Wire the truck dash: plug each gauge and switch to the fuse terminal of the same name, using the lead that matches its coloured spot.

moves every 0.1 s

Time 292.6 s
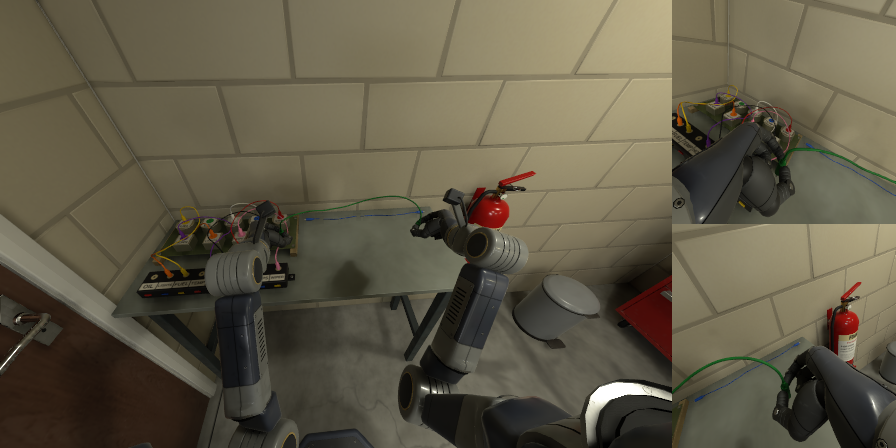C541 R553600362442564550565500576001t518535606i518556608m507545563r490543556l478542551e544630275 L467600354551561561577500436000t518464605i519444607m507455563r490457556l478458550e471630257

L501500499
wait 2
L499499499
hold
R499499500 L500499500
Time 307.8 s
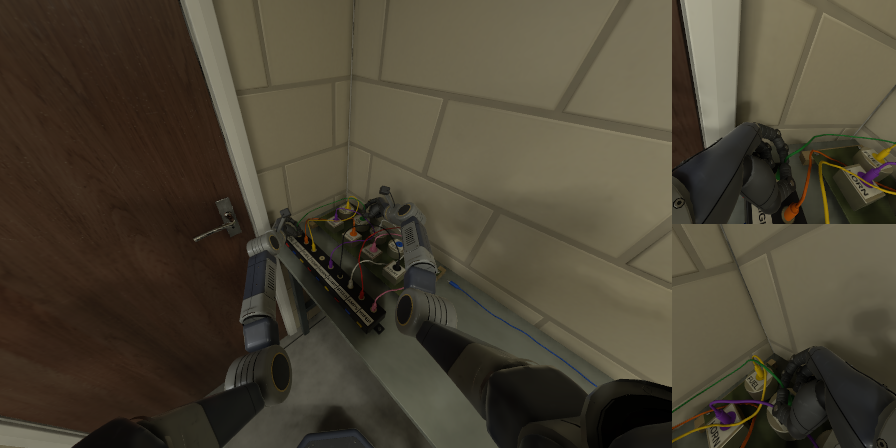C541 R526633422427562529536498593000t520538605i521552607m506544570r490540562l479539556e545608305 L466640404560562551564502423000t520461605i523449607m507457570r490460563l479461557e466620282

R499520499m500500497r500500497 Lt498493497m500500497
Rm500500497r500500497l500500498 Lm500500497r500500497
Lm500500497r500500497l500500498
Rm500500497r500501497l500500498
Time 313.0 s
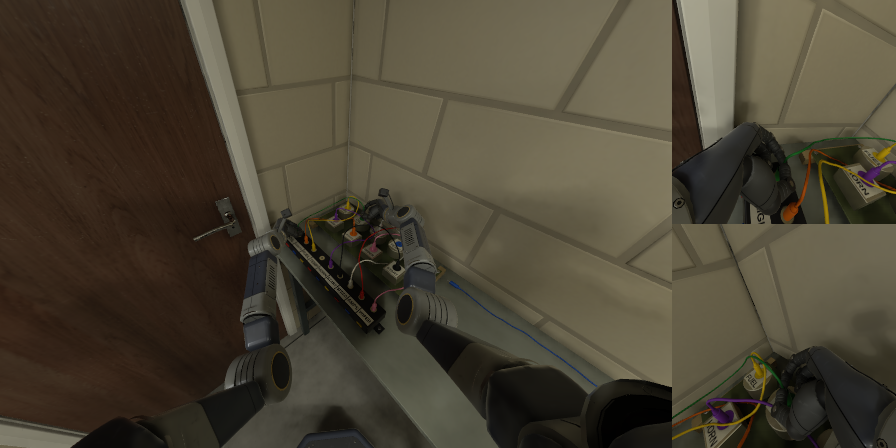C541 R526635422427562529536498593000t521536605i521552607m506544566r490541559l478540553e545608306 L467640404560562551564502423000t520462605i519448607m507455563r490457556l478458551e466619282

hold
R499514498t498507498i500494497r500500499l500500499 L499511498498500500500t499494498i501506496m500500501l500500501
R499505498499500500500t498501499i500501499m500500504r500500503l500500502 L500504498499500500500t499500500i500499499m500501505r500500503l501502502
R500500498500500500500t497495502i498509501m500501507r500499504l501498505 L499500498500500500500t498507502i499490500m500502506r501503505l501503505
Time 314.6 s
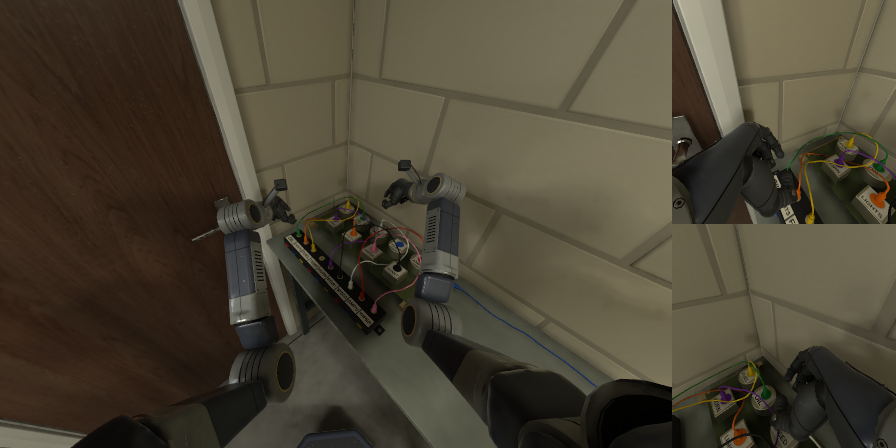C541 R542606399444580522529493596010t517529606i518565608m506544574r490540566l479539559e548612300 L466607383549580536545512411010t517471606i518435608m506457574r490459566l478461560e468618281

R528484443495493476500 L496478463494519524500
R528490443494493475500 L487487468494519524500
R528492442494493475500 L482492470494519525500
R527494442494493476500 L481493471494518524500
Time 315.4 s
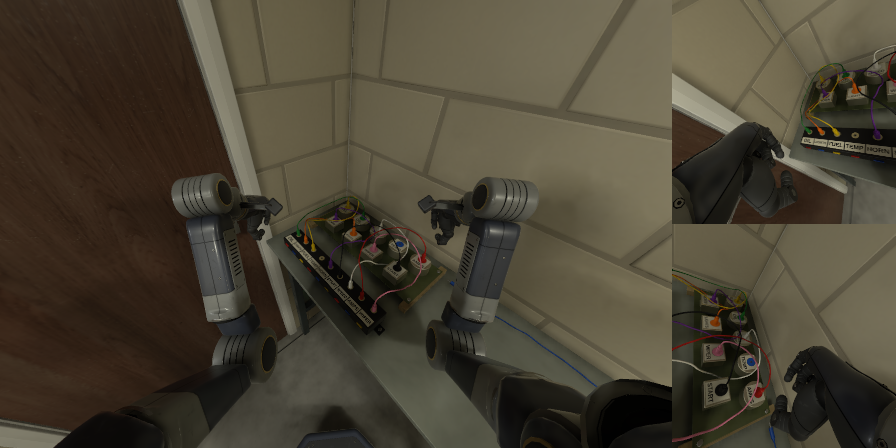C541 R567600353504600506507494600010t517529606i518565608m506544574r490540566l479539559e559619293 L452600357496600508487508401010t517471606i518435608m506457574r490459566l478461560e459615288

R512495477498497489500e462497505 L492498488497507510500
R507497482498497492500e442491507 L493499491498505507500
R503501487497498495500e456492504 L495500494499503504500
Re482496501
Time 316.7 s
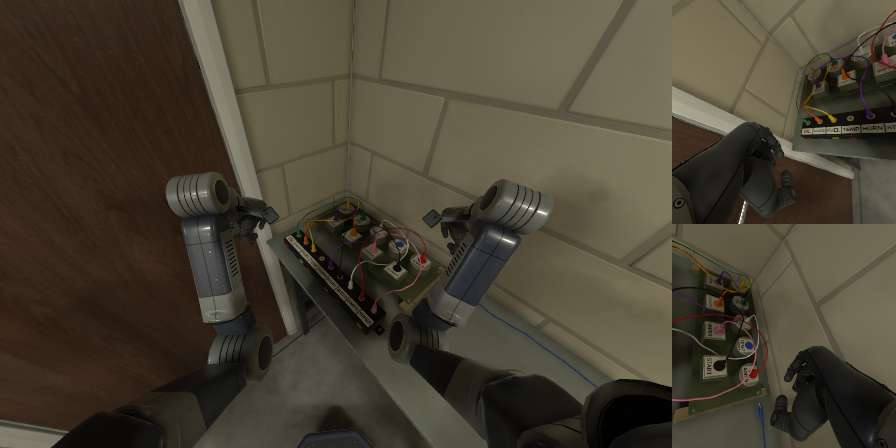C541 R570600346514599503503497600010t517529606i518565608m506544574r490540566l479539559e541617294 L450599354487599507480504402010t517471606i518435608m506457574r490459566l478461560e457615288

hold
R500499499
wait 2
B499500495
B498498486
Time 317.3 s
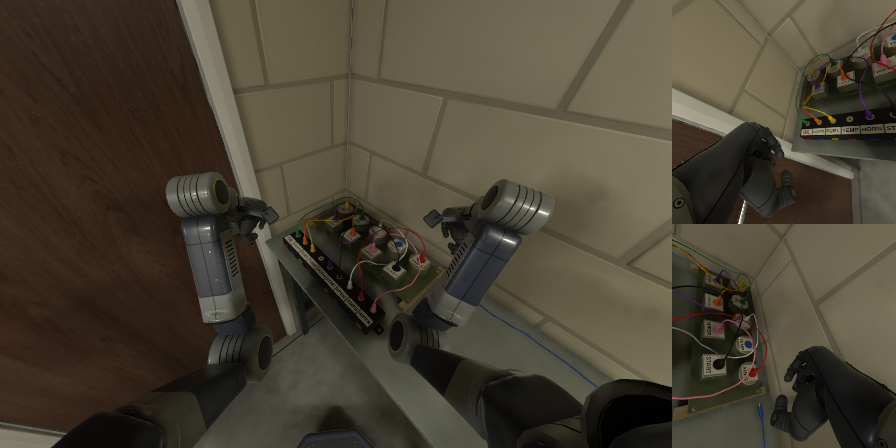C542 R570600346514599503503497600010t517529606i518565608m506544574r490540566l479539559e541616295 L450600354487599506480504402010t517471606i518435608m506457574r490459566l478461560e457615288

B497497474
R502500498 B496496464
B494495455
B492493446
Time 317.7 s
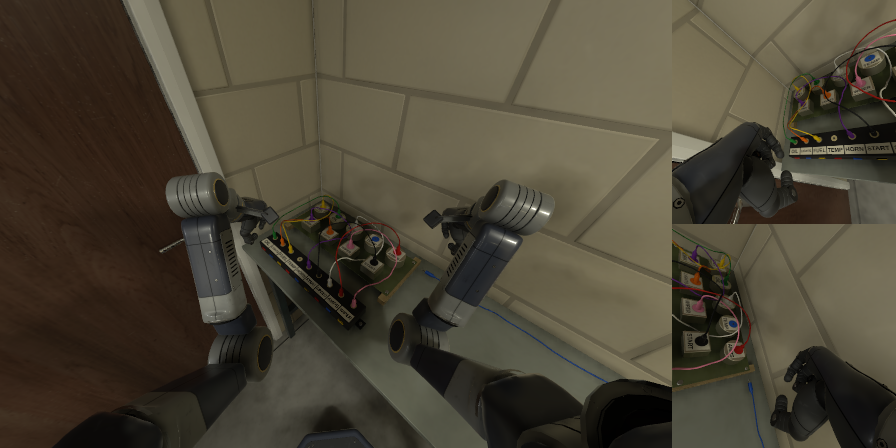C542 R571600346514599503503497600010t517529606i518565608m506544574r490540566l479539559e539617295 L450600354487599506480504402010t517471606i518435608m506457574r490459566l478461560e456615287

B492492439
B491492433
B490492428
B490492424
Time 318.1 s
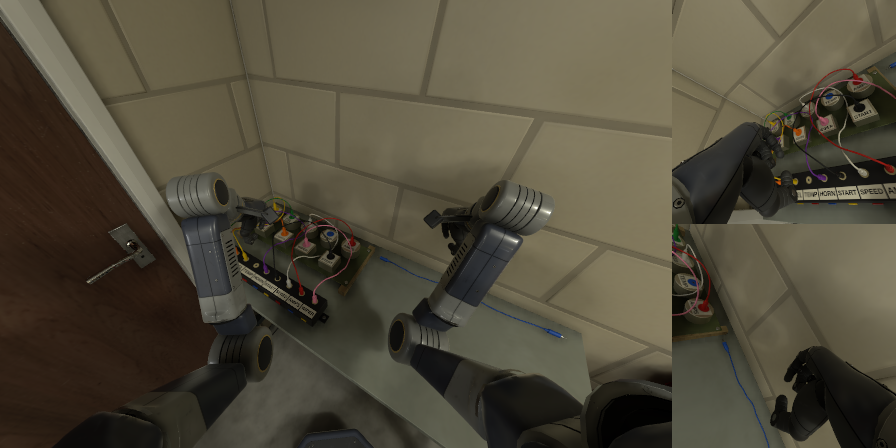C542 R570600346514599503503497600010t517529606i518565608m506544574r490540566l479539559e538617296 L450600354487599506480504402010t517471606i518435608m506457574r490459566l478461560e455615287

B490492423
B489491423
B490491425
B491492428
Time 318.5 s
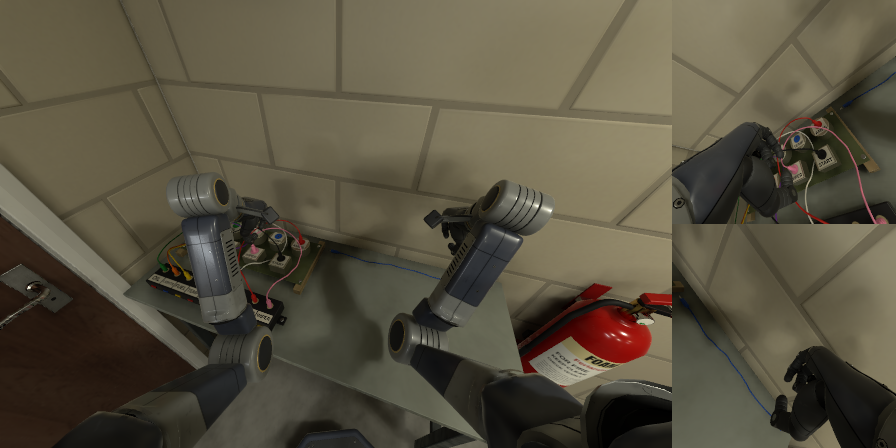C541 R570600346514599503503496600010t517529606i518565608m506544574r490540566l479539559e538617296 L450599354487599506480504402010t517471606i518435608m506457574r490459566l478461560e454615287

B491493433
B491493439
B493493446
B494494454
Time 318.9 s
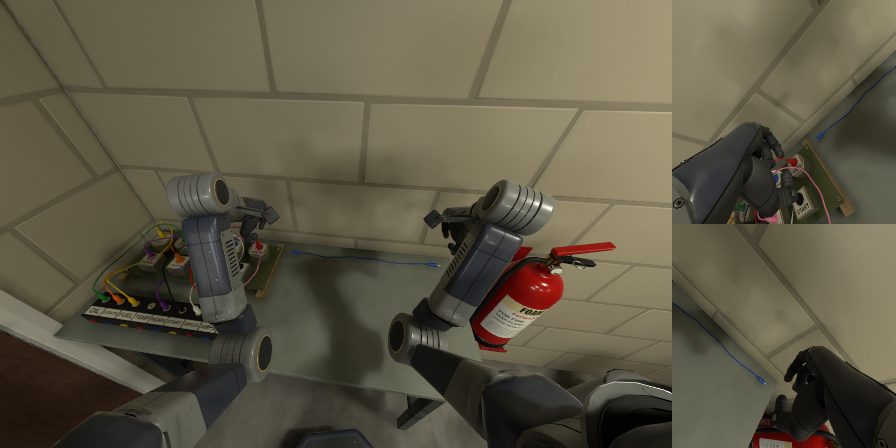C541 R570600346514599503503496600010t517529606i518565608m506544574r490540566l479539559e539617296 L450599354487599507480504402010t517471606i518435608m506457574r490459566l478461560e455615288

B495496464
B497497474
B498498485
hold
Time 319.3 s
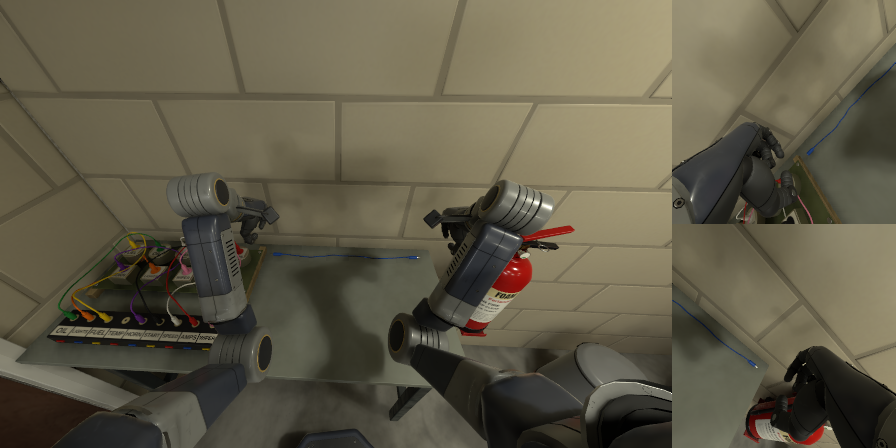C541 R570600346513599503503497600010t517529606i518565608m506544574r490540566l479539559e541617295 L450600354487599506480504402010t517471606i518435608m506457574r490459566l478461560e457615288

hold
R498507504t500498500i500502500 B500500500
R498516512499500500500t499489501i499510500
R498525519498501500500t497484507i497518508
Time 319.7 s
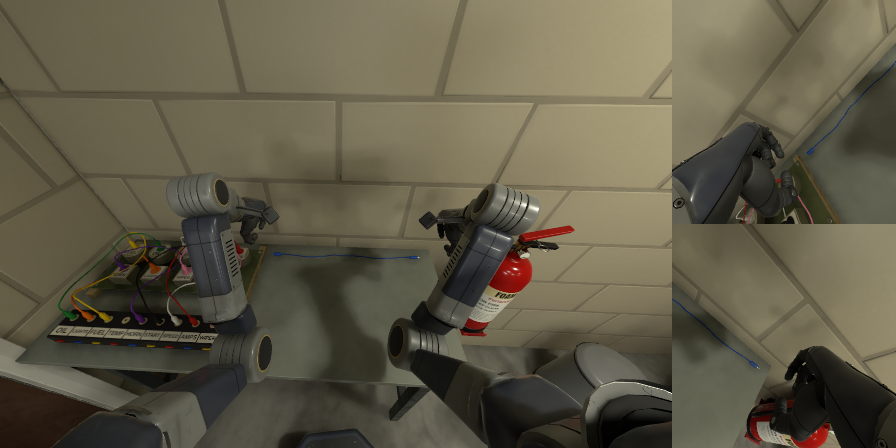C541 R570605350514599502504498600019t517523607i517571608m506544574r490540566l479539559e541618293 L450600354487599507480504402010t517471606i518435608m506457574r490459566l478461560e457615288

R497532524498501500500t498481514i498523518
R496540529498500500500t499476516i499526515
R495545532498500500500t501474509i501522506
R495547526499501500500t502482503
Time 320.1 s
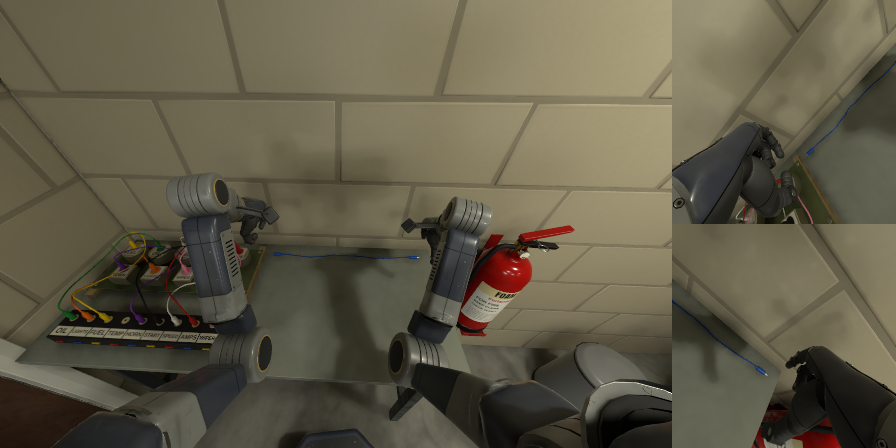C541 R568623363513599497504502600064t516494624i515603624m506544574r490540566l479540559e540622287 L450600354487599507480504402010t517471606i518435608m506457574r490459566l478461560e457615288

R497546517499501500500t500492500
R499540507t499496500
R500534501
R500526499
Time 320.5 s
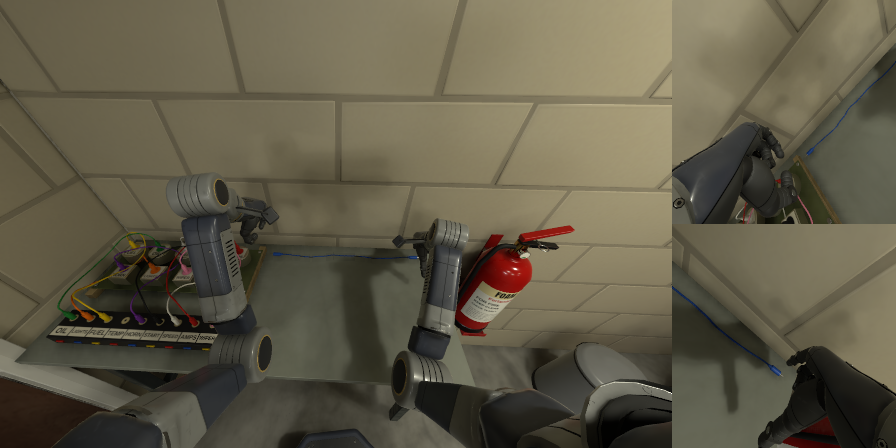C541 R568639366513599496505503600071t515488623i516605624m506544574r490540566l479540559e541627280 L450600354487599507480504402010t517471606i518435608m506457574r490459566l478461560e457615288

R500519499
R499510499
hold
hold
hold
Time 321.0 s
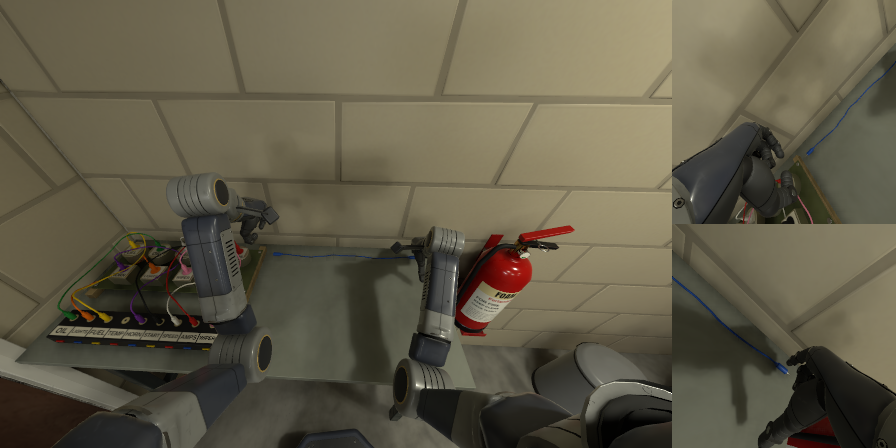C541 R568644366513599496505503600071t515488623i516605624m506544574r490540566l479539559e542629277 L450600354487599507480504402010t517471606i518435608m506457574r490459566l478461560e457615288

hold
hold
hold
R500498499
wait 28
R500502504
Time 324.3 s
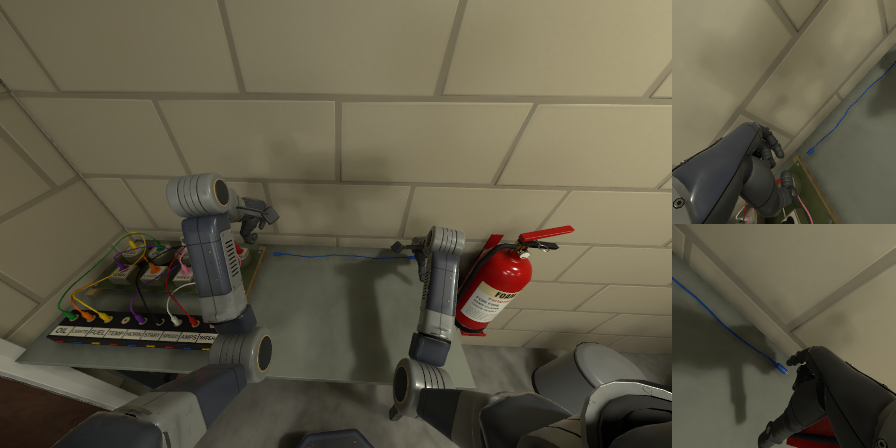C541 R568644366513599497505503600071t515488623i516605624m506544574r490540566l479540559e542628277 L450600354487599507480504402010t517471606i518435608m506457574r490459566l478461560e457615288

R500505509
R500507508
R500508504
R500509501
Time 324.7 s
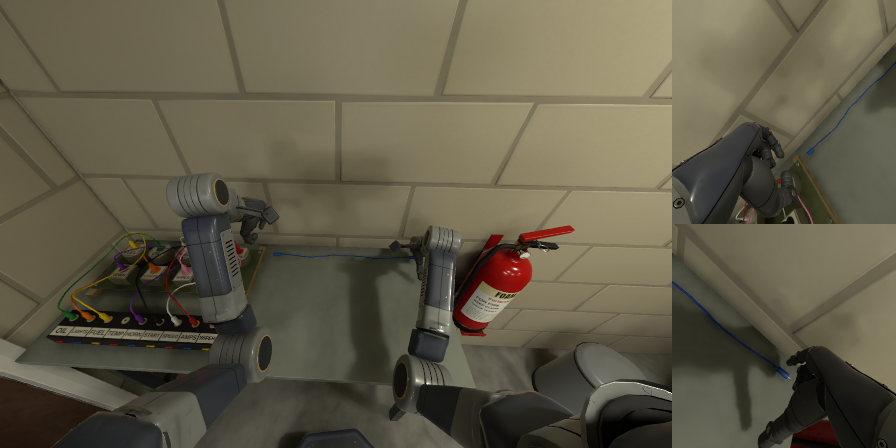C541 R568647370513599496505503600071t515488623i516605624m506544574r490540566l479540559e542628278 L450600354487599506480504402010t517471606i518435608m506457574r490459566l478461560e457615288

R500510500
R500508499
R500505499
R500502499
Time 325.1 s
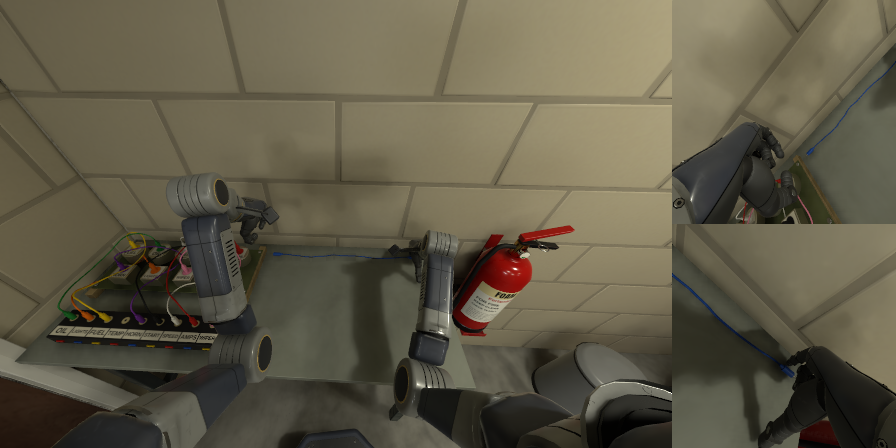C541 R568651370513599496505503600071t515488623i516605624m506544574r490540566l479540559e542629277 L450600354487599507480504402010t517471606i518435608m506457574r490459566l478461560e457615288

hold
hold
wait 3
R499500498t500509502i500487502
R499500497t500514501i500482497
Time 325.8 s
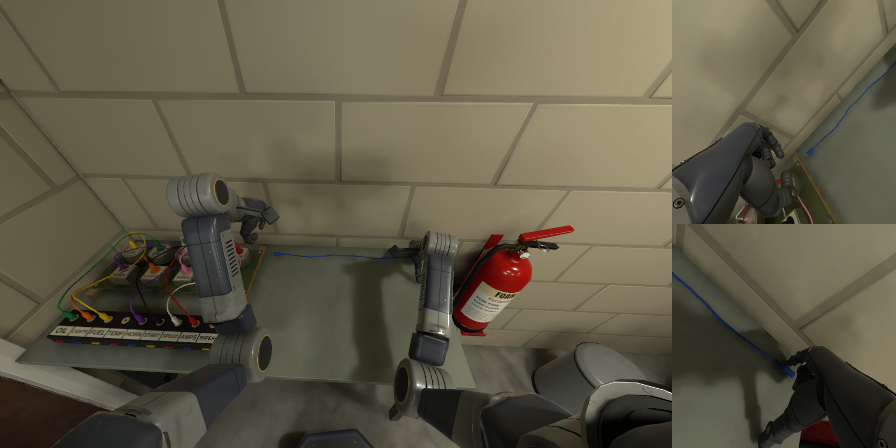C541 R568651370513599497505503600069t515489623i516603624m506544574r490540566l479540559e542629277 L450600354487599507480504402010t517471606i518435608m506457574r490459566l478461560e457615288

R500499496t500514501i499484496
R500499496i500487486
R500499495t500505500i501489485
R499499495i501490489
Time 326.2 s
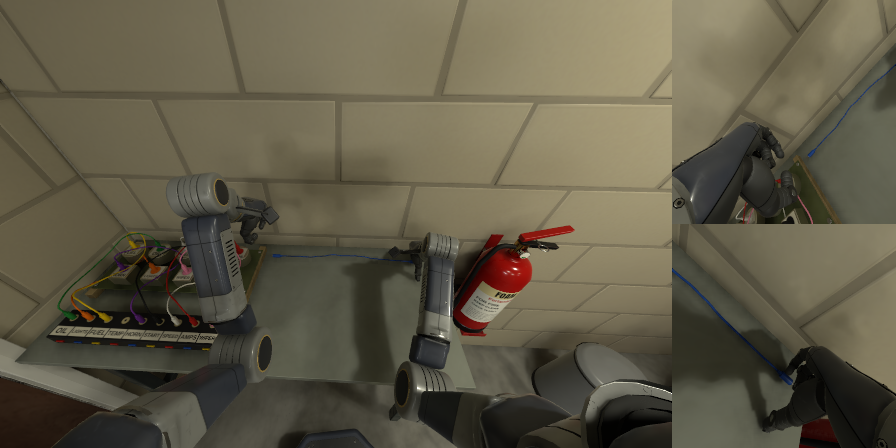C541 R568651368513599497505503600042t515505626i516580612m506544574r490540566l479539559e542629276 L450600354487599507480504402010t517471606i518435608m506457574r490459566l478461560e457615288

R499499495i501490495
R500500495t500505493i501491499
R500500495t501511486i501495500
R500499496t501512483i501495500
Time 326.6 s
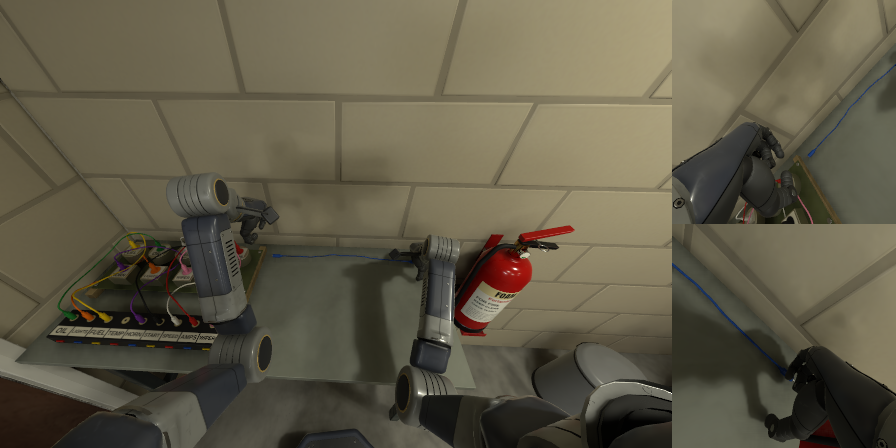C541 R568651367513599497505503600031t516510619i517569608m506544574r490540566l479540559e543630274 L450600354487599507480504402010t517471606i518435608m506457574r490459566l478461560e457615288

R500497500t500509487i500496500
R500496504t500508494i500496500
R500493506t501510498
R500491506t500503500
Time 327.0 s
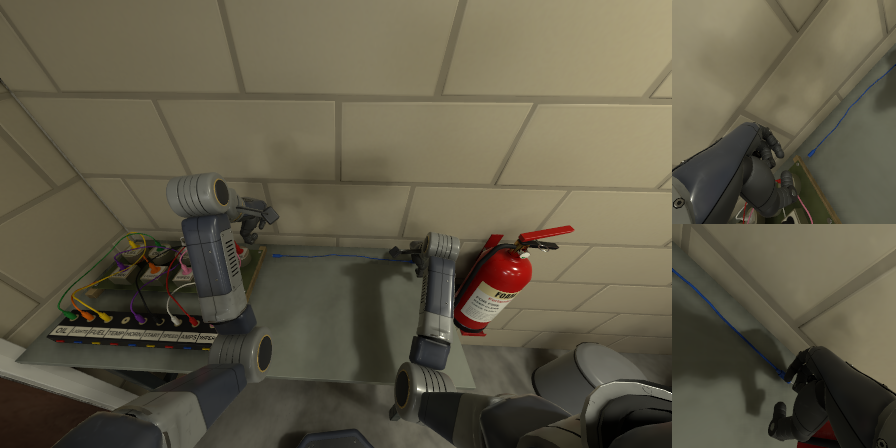C541 R568650368513599497505503600017t516522606i517565608m506544574r490540566l479540559e542629276 L450600354487599507480504402010t517471606i518435608m506457574r490459566l478461560e457615288

R501494504501500499500t500501499i501496498m500500498r500501498l500500499
R502498502502500499500t501502500i500499500m499500500r500501500l500499500
R502500501502499500500t501504500m500500501
R502500501i500502501m500500501r500500501l500500501
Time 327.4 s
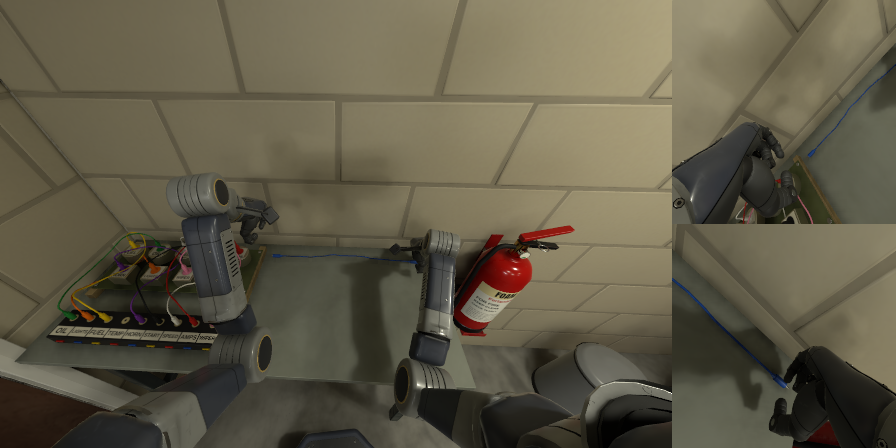C541 R568648370514599499504501600012t517526606i518564608m506543574r490541566l479539559e543629277 L450600354487599507480504402010t517471606i518435608m506457574r490459566l478461560e457615288

R502500501502500500500t500501500i500500499
R502500502502500500500t500503499i500497498m500500498r500500499l500501499
R501500501502499500500t500501500i500499500m500500499r500499500l501500500
R501500501502499500500t500504499i500497499m500500499r500500498l500500499
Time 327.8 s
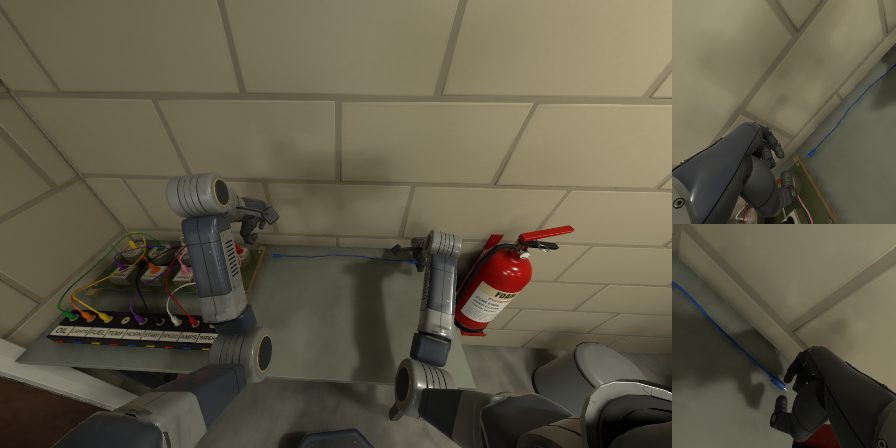C541 R569649371514599501504499600010t517528606i518563607m506543573r490541566l479539559e543629277 L450600354487599507480504402010t517471606i518435608m506457574r490459566l478461560e457615288

R502500502t500501500i499502501m500500501r500500501l500500501
R502500502501500500500
Rt500499501r500500501
R500499499501500500500
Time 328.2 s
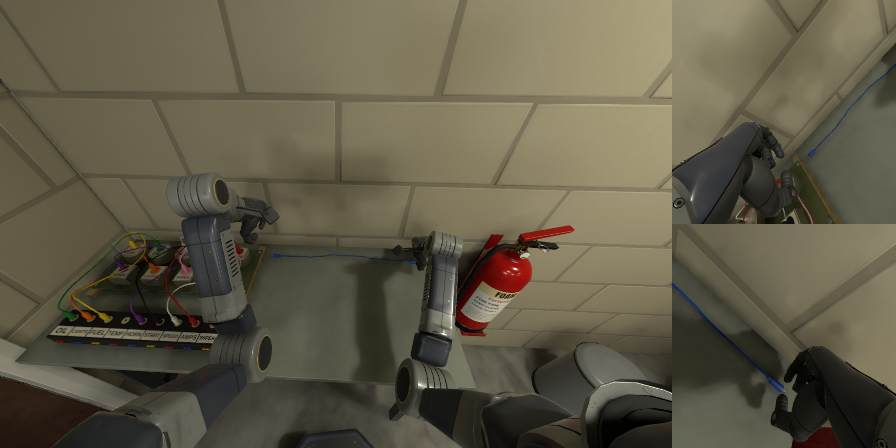C541 R570649372514599503503497600009t517530606i518564608m506543574r490540566l479539560e543629277 L450600354487599507480504402010t517471606i518435608m506457574r490459566l478461560e457615288

hold
hold
hold
L499506505
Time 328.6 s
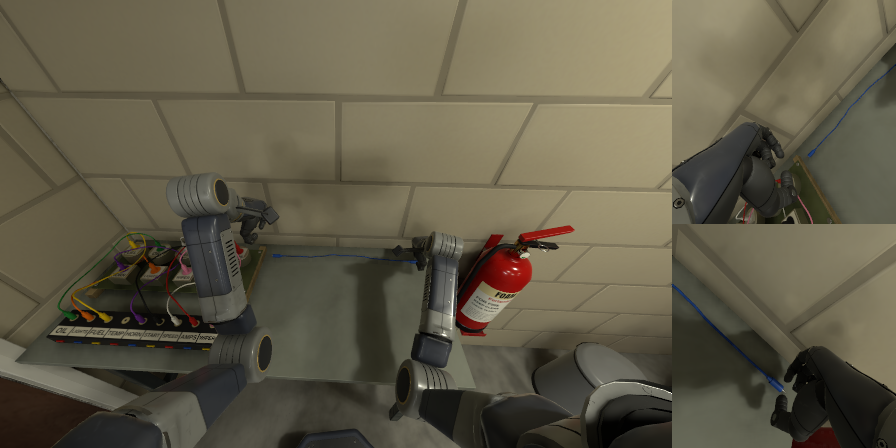C541 R570649372514599503503496600009t517529606i518565608m506543574r490540566l479539560e543629277 L450600354487599507480504402010t517471606i518435608m506457574r490459566l478461560e457615288

L498514511
L497523517
L496529523
L495535529500501500500
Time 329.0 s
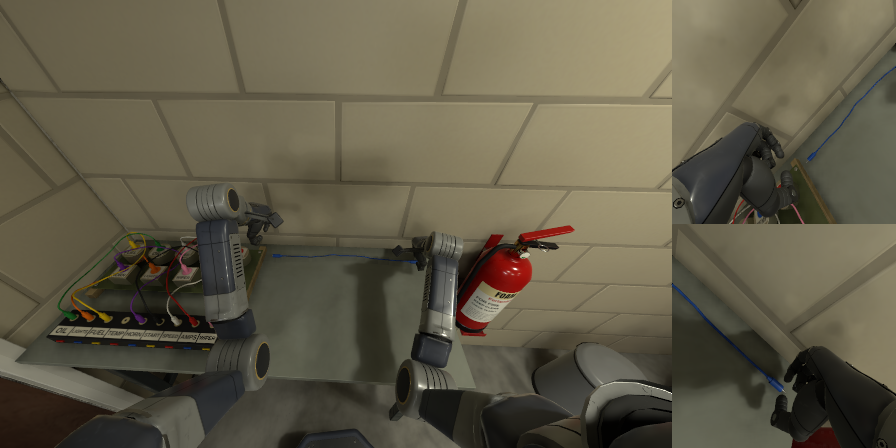C541 R570649372514599503503496600009t517529606i518565608m506543574r490540566l479539560e543629277 L449611364487599506480503402010t517471606i518435608m506457574r490459566l478461560e456617286

R499500500500501500500 L495540533
L495544534
L495545533
L496543524
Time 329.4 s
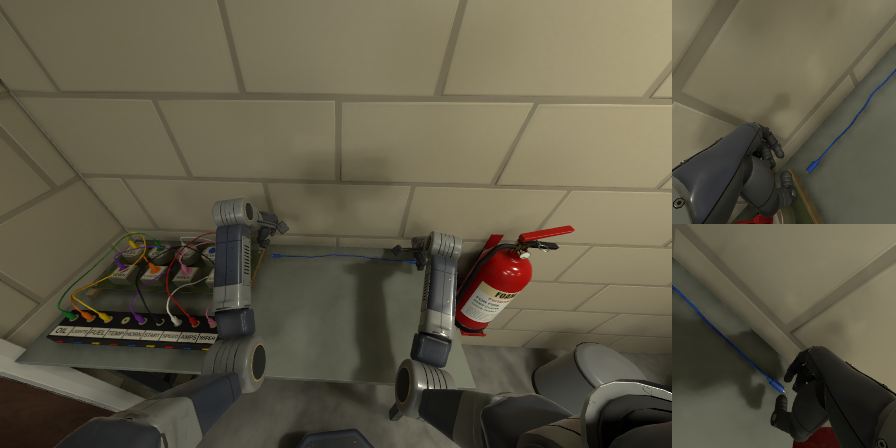C541 R570649372514599503504496600009t517529606i518565608m506543574r490540566l479539560e543629276 L447631378487599505479503402010t517471606i518435608m506457574r490459566l478461560e454618285

R500499499500501500500 L497541514
L498537505501501500500
L499531500
L500523499
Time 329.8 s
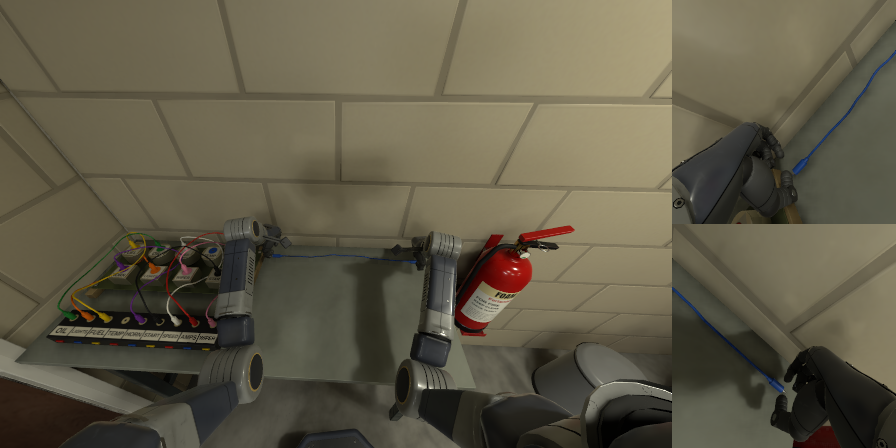C541 R570649372514599503505497600009t517529606i518565608m506543574r490540566l479539560e543629277 L446646381487599506478503402010t517471606i518435608m506457574r490459566l478461560e453621281

L500517499
L500509499
hold
hold
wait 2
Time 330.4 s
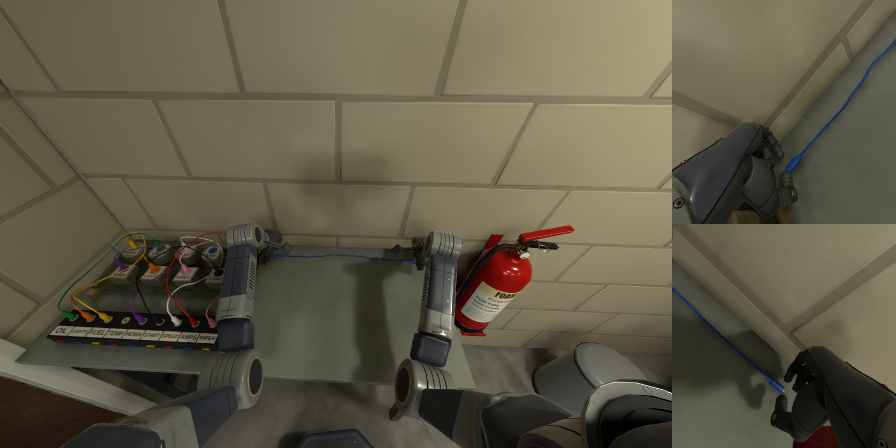C541 R570649372514599503505497600009t517529606i518565608m506543574r490540566l479539560e543629277 L446650381487599506478503402010t517471606i518435608m506457574r490459566l478461560e453622280

R498503503500502500500 L502502499500499500500
R497506507 L505505500500498500500
R497508507 L505508502
R498509505 L504508503
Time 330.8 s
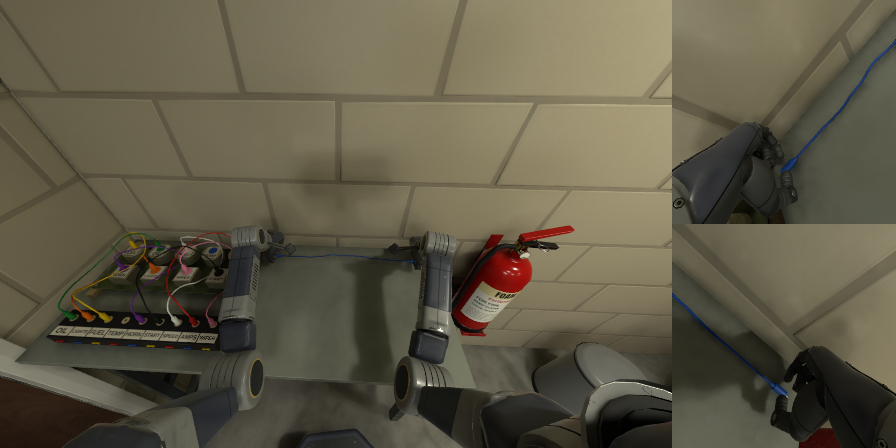C541 R569652375514599502507497600009t517529606i518565608m506543574r490540566l479539560e543628278 L448652382487599506480503402010t517471606i518435608m506457574r490459566l478461560e454622279

R499509502e496499500 L502509502
R500509500 L500509500
R499507499 L499507498
R500505498 L499504499
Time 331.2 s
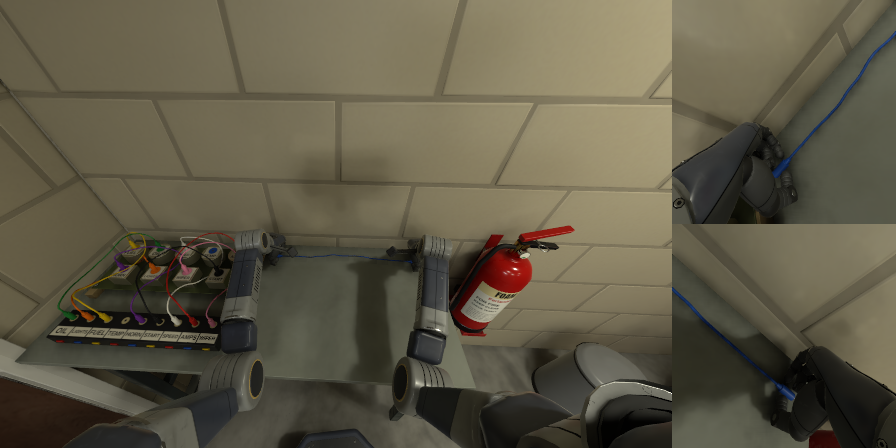C541 R568656376514599502507497600009t517529606i518565608m506543574r490540566l479539560e542628277 L448656382487599506480503402010t517471606i518435608m506457574r490459566l478461560e453623279

R500502499
R500501499500501500500 L500501499
hold
hold
